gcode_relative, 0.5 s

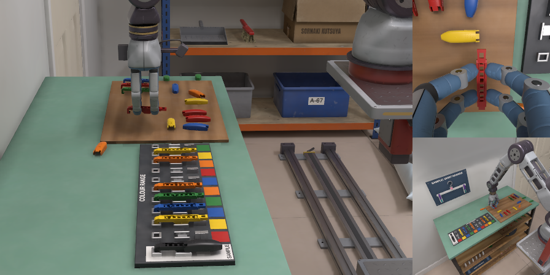R 813 71 65, -1 -1 -100, 1 100 -1, 7, tips 18 -11 146, 18 12 146, -18 12 146, -18 -11 146. Base. Camera 797 1325 511, -8 -92 -38, -100 8 2

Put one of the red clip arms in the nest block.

G91 G1 X-15.1 Y120.7 Z0.0 A0.0 B0.4 C0.0 S0.0
